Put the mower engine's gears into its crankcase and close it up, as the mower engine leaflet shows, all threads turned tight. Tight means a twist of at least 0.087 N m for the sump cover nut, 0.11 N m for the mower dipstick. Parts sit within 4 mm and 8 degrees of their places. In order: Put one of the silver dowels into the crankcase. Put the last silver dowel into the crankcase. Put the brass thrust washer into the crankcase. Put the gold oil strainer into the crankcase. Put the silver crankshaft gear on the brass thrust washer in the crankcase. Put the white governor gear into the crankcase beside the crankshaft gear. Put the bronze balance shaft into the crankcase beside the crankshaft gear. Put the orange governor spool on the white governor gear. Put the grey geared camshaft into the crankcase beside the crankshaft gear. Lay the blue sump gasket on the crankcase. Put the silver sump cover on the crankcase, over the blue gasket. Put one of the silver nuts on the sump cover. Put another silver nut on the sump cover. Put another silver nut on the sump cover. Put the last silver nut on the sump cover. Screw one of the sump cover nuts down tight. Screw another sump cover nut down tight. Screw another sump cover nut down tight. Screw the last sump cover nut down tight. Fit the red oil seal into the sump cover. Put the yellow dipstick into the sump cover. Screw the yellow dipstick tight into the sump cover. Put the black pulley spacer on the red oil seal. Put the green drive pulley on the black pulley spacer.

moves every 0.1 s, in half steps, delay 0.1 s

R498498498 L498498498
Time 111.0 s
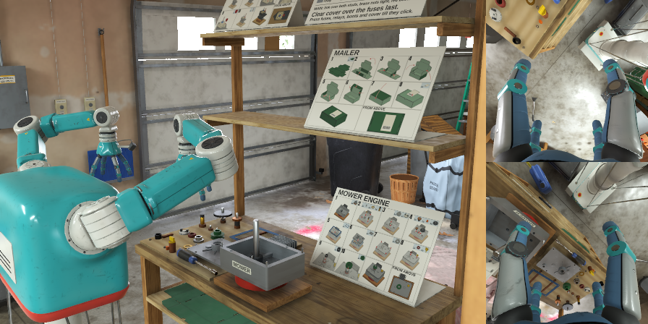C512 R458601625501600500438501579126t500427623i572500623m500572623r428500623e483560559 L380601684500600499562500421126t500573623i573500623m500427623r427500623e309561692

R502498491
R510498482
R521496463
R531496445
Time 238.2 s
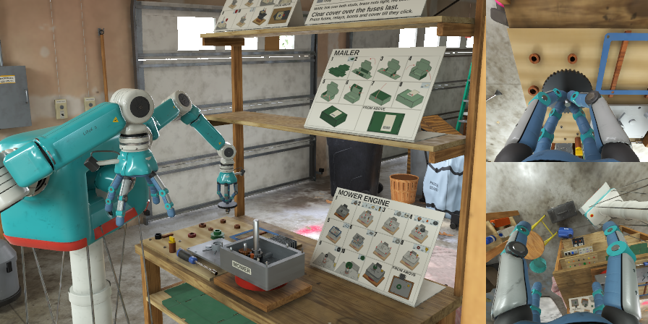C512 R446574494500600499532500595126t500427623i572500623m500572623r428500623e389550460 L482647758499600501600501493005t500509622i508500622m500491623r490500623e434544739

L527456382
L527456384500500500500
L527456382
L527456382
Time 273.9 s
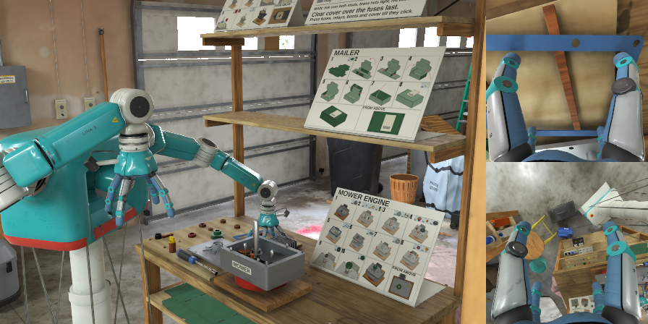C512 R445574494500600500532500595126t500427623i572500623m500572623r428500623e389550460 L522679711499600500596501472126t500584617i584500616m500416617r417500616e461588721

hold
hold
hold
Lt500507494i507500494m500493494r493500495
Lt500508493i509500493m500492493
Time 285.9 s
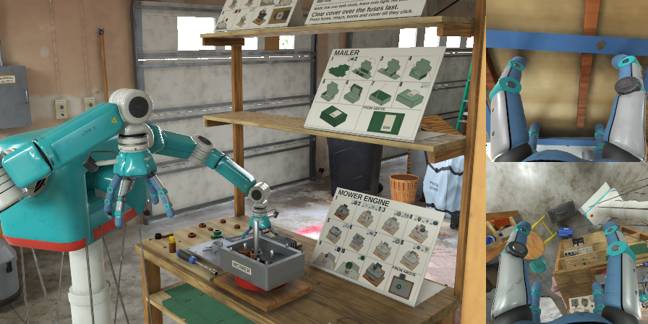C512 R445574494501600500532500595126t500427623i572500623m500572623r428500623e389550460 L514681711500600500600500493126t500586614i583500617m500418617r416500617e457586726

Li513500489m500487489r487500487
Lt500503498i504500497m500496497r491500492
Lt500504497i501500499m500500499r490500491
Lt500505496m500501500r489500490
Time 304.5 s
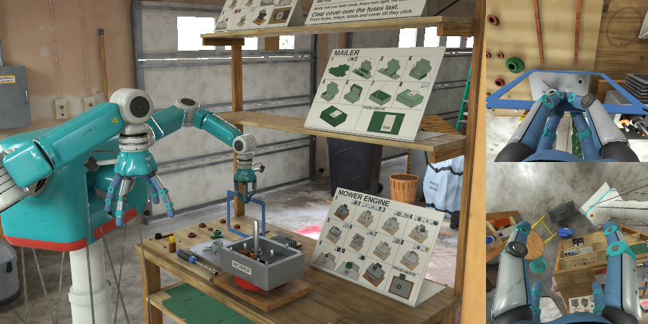C512 R445574494500600500532500595126t500427623i572500623m500572623r428500623e389550460 L501631700499600500600501493000t500506624i506500624m500494624r494500623e444550736

L488488490
L483486487
L480486484
L479484480
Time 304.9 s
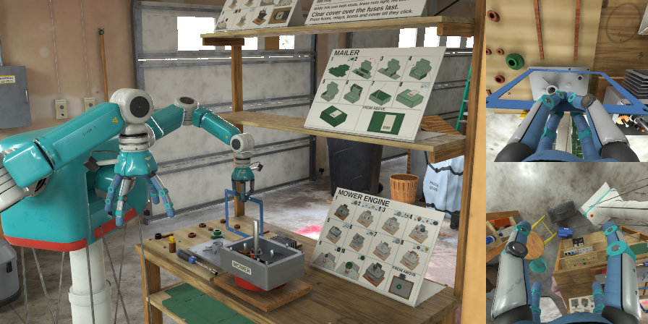C512 R445574494500600500532500595126t500427623i572500623m500572623r428500623e389550460 L498629698499600500600501493000t500506624i506500624m500494624r494500623e443548736

L477480478
L475478477
L470478473
L467476470
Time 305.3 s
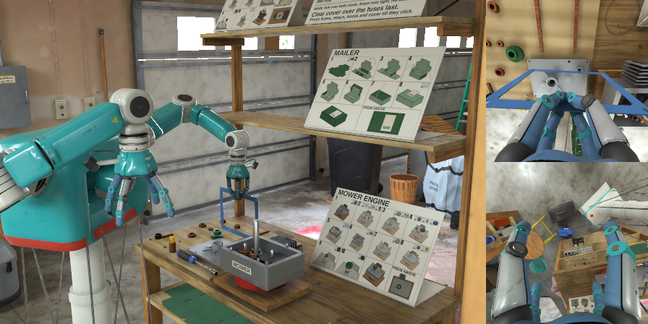C512 R445574494500600500532500595126t500427623i572500623m500572623r428500623e389550460 L493625693499600500600501493000t500506624i506500624m500494624r494500623e442546736

L467474468
L466472464
L465470460500498500500
L464472456
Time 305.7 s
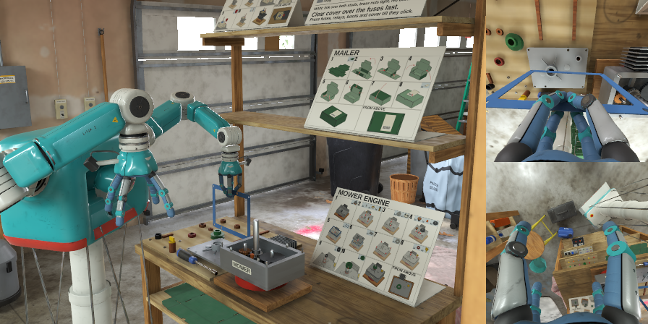C512 R445574494500600500532500595126t500427623i572500623m500572623r428500623e389550460 L487620685499600500600501493000t500506624i506500624m500494624r494500623e441543736

L466474452
L468474445
L472474442e538524486
L475476438
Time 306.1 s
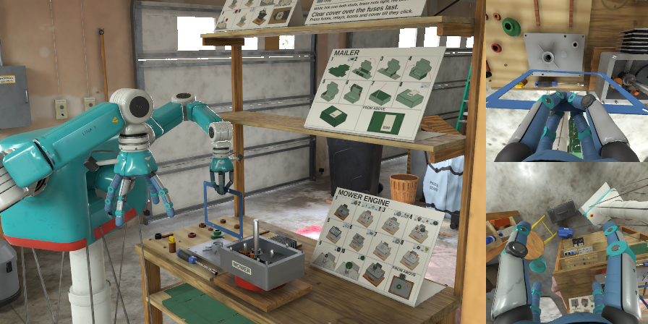C512 R445574494500600500532500595126t500427623i572500623m500572623r428500623e389550460 L480614674499600500600501494000t500506624i506500624m500494624r494500623e444545735

L478478435
L484482432
L488482431500498500500
L494484430
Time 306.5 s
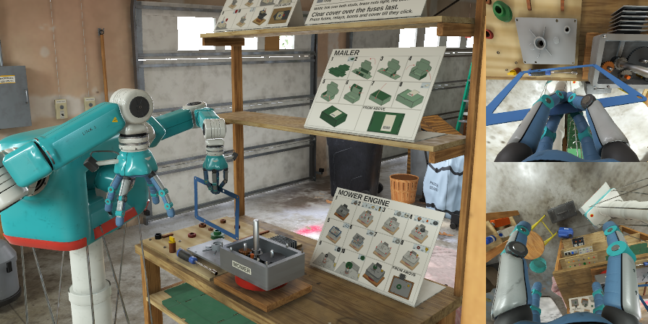C512 R445574494500600500532500595126t500427623i572500623m500572623r428500623e389550460 L475610660499600500600501494000t500505624i506500624m500494624r494500623e456554729

L498486429i485500491
L506488429
L513490432t500493496i488500493m500511494r510500495
L517492435t500495498i491500496m500508496r507500497
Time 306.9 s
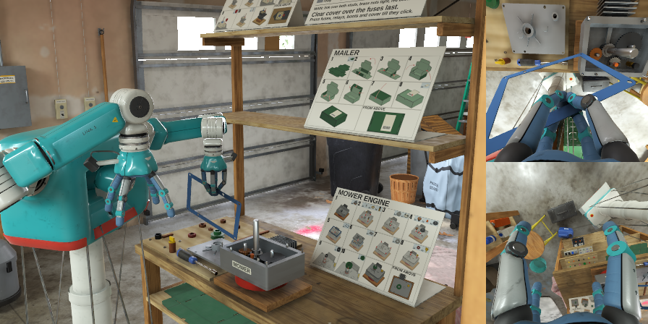C512 R445574494500600500532500595126t500427623i572500623m500572623r428500623e389550460 L476607644499600501600501495000t500505624i507500624m500494624r494500623e471562716

L522494440
L526496446498498498500
L528496447t500493496i491500494m500509495r509500495
L527498452500500500500t500492496i489500494m500510495r510500495
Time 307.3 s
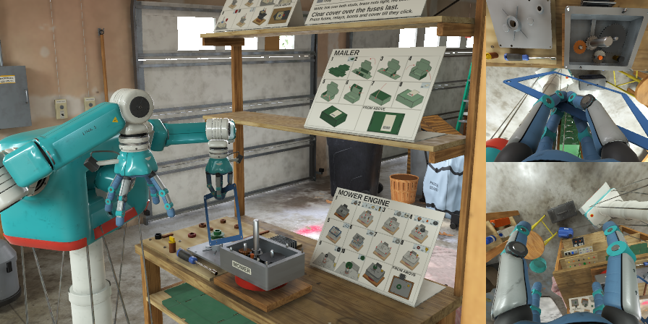C512 R445574494500600500532500595126t500427623i572500623m500572623r428500623e389550460 L481607631499600500600501496000t500506625i506500625m500494624r493500624e480565702

L528498456t500491495i488500493m500511494r511500494
L524498460t500490495i488500493m500512493r513500493
L523500463i487500493m500513493
L522504467t500491495
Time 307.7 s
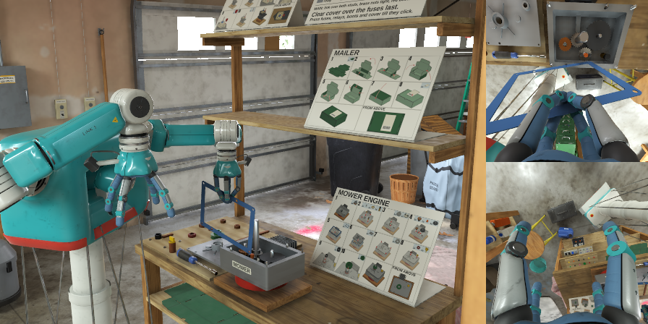C512 R445574494500600500532500595126t500427623i572500623m500572623r428500623e389550460 L488607621499600501600501496000t500506624i506500624m500494624r494500624e485567692

L519506472
L516508476t500491495i486500492r512500493
L514510481
L511510485t500490494i486500492m500514492r513500492
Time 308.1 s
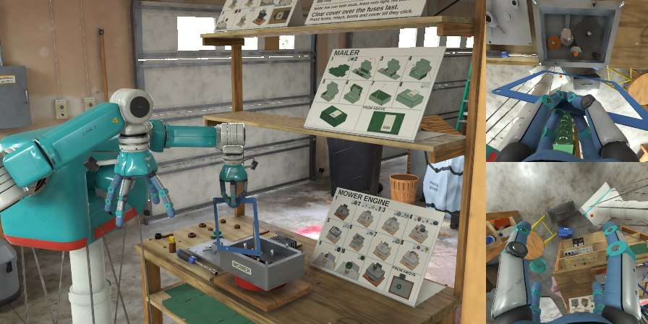C512 R445574494500600500532500595126t500427623i572500623m500572623r428500623e389550460 L492609614499600500600501496000t500506624i506500624m500494624r494500624e487568685

L508510490500498500500t500489494i485500491m500514491r515500491
L507506493
L505504495
L503502495r514500492
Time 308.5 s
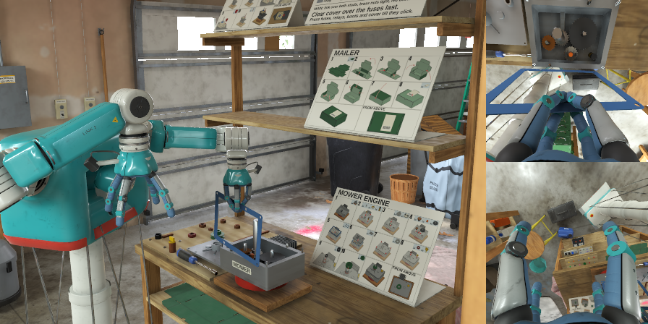C512 R445574494500600500532500595126t500427623i572500623m500572623r428500623e389550460 L495611612499600501600501497000t500506624i506500624m500494624r494500624e487569682

hold
hold
hold
hold
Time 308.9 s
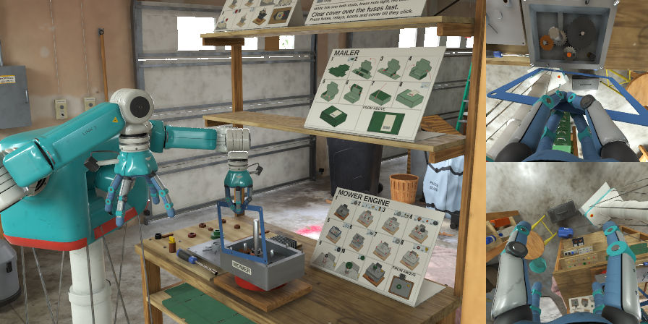C512 R445574494500600500532500595126t500427623i572500623m500572623r428500623e389550460 L496612611499600500600501497000t500506624i506500624m500494624r494500624e487569682

Lm500514492
hold
hold
hold
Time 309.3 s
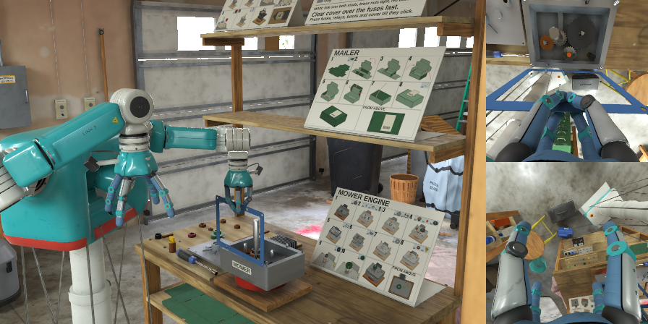C512 R445574494500600500532500595126t500427623i572500623m500572623r428500623e389550460 L496612611499600500600501497000t500506624i506500624m500494624r494500624e487569682

hold
hold
hold
hold
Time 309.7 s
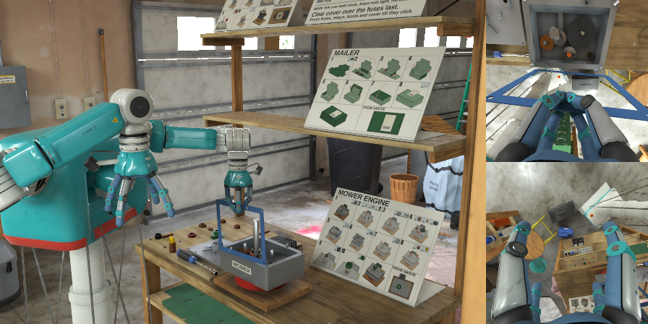C512 R445574494500600500532500595126t500427623i572500623m500572623r428500623e389550460 L496612611499600500600501497000t500505624i506500624m500494624r494500624e487569682

hold
hold
hold
hold
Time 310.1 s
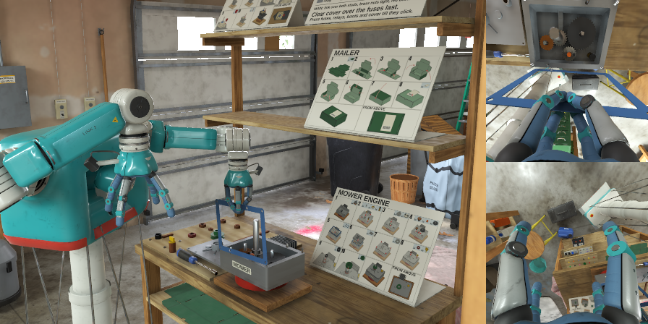C512 R445574494500600500532500595126t500427623i572500623m500572623r428500623e389550460 L496612611499600500600501497000t500505624i506500625m500494624r494500624e487569682

hold
hold
hold
hold
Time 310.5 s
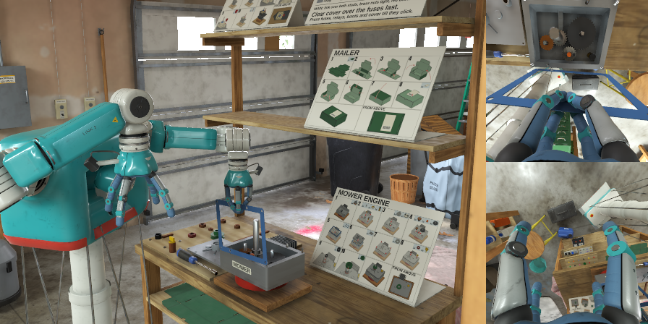C512 R445574494500600500532500595126t500427623i572500623m500572623r428500623e389550460 L496612611499600500600501497000t500505624i506500625m500494624r494500624e487569682

hold
hold
L498498500500500498500
L498500500
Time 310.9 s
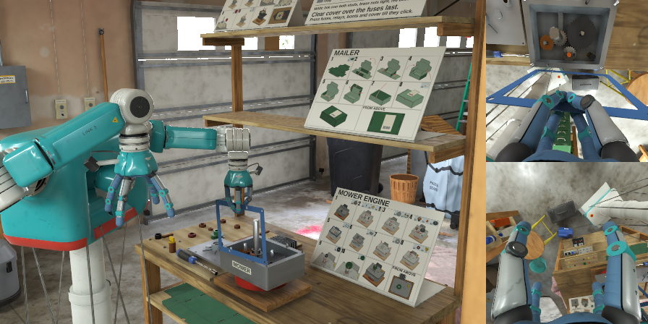C512 R445574494500600500532500595126t500427623i572500623m500572623r428500623e389550460 L496612611499600500600501497000t500505624i506500625m500494624r494500624e487569682

L498504502
L498506502
L498508500
L498510500
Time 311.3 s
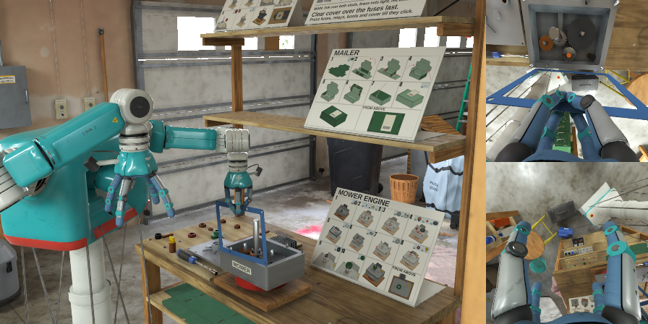C512 R445574494500600500532500595126t500427623i572500623m500572623r428500623e389550460 L496613611499600500600501497000t500505624i506500625m500494624r494500624e487570682

L498512502
L500510502
L505506505
L508502509
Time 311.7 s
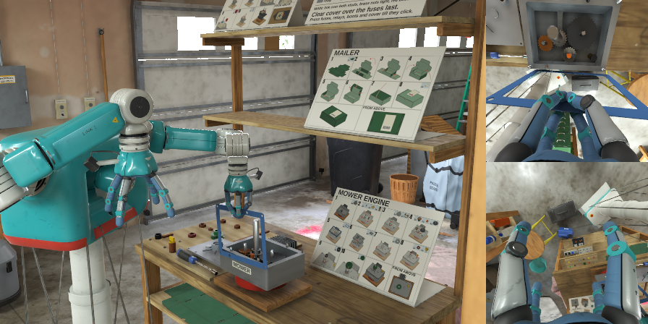C512 R445574494500600500532500595126t500427623i572500623m500572623r428500623e389550460 L496616611499600500600501497000t500505624i506500625m500494624r494500624e487571682

L508500509
L506498507
hold
L500498502
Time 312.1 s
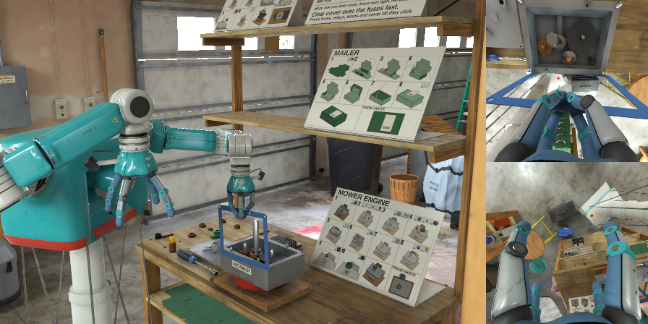C512 R445574494500600500532500595126t500427623i572500623m500572623r428500623e389550460 L498617613499600500600501497000t500505624i506500625m500494624r494500624e487572684

hold
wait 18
L498496502
L498492502
L498490500
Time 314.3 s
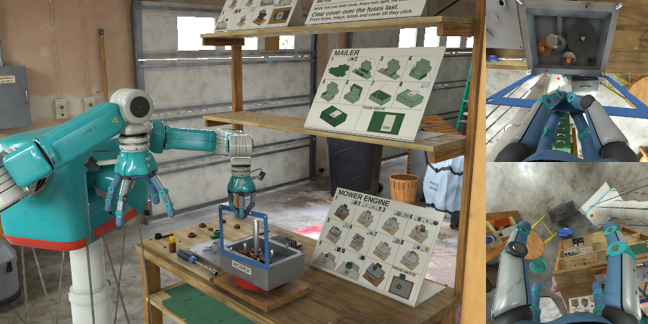C512 R445574494500600500532500595126t500427623i572500623m500572623r428500623e389550460 L498617613499600500600501497000t500505624i506500625m500494624r494500624e486572684

L498490500
L498488500
L498486502
L498486502
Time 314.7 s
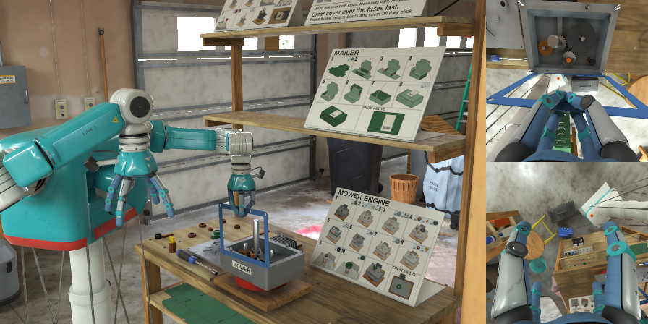C512 R445574494500600500532500595126t500427623i572500623m500572623r428500623e389550460 L498615613499600500600501497000t500505624i506500625m500494624r494500624e487571684

L498486502
L500486502
L500488502
L500490502
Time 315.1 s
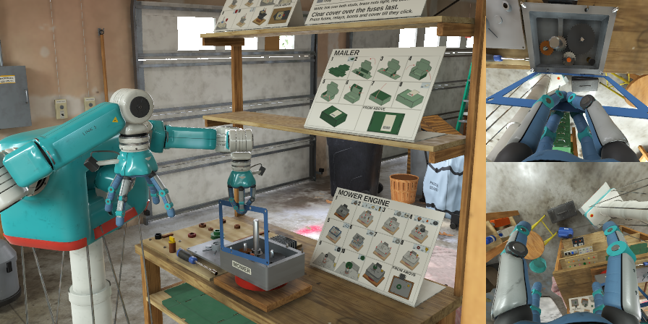C512 R445574494500600500532500595126t500427623i572500623m500572623r428500623e389550460 L498613614499600500600501497000t500505624i506500625m500494624r494500624e487569684

hold
L498496500
L498496500
hold
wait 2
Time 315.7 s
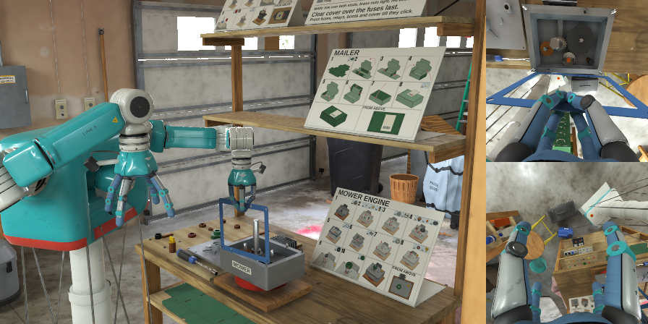C512 R445574494500600500532500595126t500427623i572500623m500572623r428500623e389550460 L499612614499600500600501497000t500505624i506500625m500494624r494500624e487569684

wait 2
L498498498500500502500
L496496499503500504500
L496496499505500503500
L498496498505500503500
L497496496505502505500e503486493
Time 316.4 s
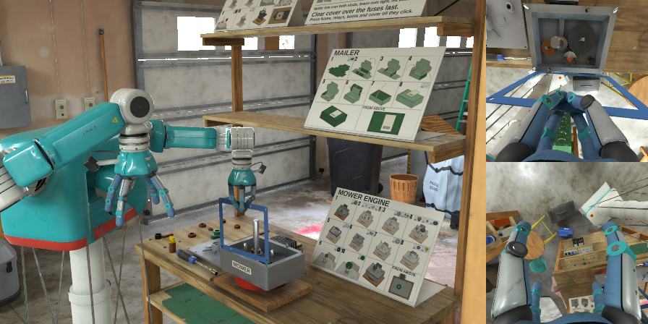C512 R445574494500600500532500595126t500427623i572500623m500572623r428500623e389550460 L498612613497600502600503497000t500505624i506500625m500494624r494500624e487569683

L495496497
L496496499503500504500e502486491
L496496499503500504500e502486491
L498496500502500502500e501490496
